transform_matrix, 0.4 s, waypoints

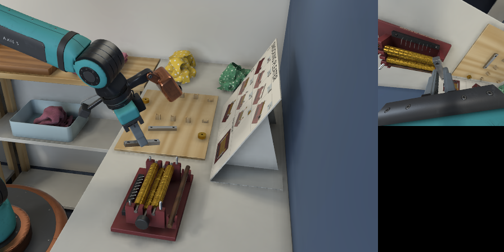R 598 70 136, 28 24 -93, -68 74 -2, 13. Camera 984 -684 688, -28 81 -52, 94 34 2
matrix: -0.679 -0.678 0.282 0.598 -0.636 0.735 0.235 0.070 -0.366 -0.019 -0.930 0.136; gripper: 0.013

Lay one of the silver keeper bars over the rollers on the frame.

matrix: -0.844 -0.266 0.466 0.659 -0.241 0.964 0.113 -0.051 -0.479 -0.017 -0.878 0.143; gripper: 0.000
